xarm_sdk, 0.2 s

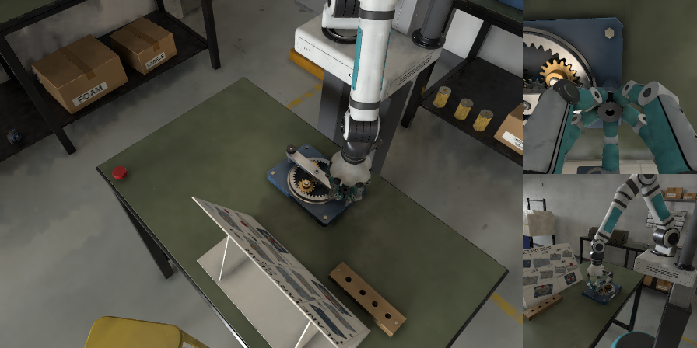R 354 287 940, 0 0 -100, 83 56 0, 20, tips 0 -18 145, 18 -5 145, 11 15 146, -10 15 146, -17 -6 145. Base. Camera 901 598 1839, -38 -45 -81, -74 67 -3
arm.set_servo_cartesian([354.1, 286.9, 940.0, 179.9, 0.0, 124.0])
arm.set_gripper_position(109)
arm.move_thumb(0.0, -18.1, 145.2)
arm.move_index(17.7, -4.6, 145.4)
arm.move_middle(10.7, 14.7, 145.7)
arm.move_ring(-9.6, 15.5, 145.8)
arm.move_little(-17.0, -5.8, 145.3)
base.move(0.0, 0.0, 0.0)

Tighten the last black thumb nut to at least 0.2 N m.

arm.set_servo_cartesian([354.5, 286.5, 941.2, 180.0, 0.0, 97.5])
arm.set_gripper_position(104)
arm.move_thumb(0.0, 9.5, 124.6)
arm.move_index(-20.2, 5.2, 113.5)
arm.move_middle(-12.6, -17.2, 112.7)
arm.move_ring(11.8, -17.5, 112.1)
arm.move_little(19.6, 7.0, 112.7)
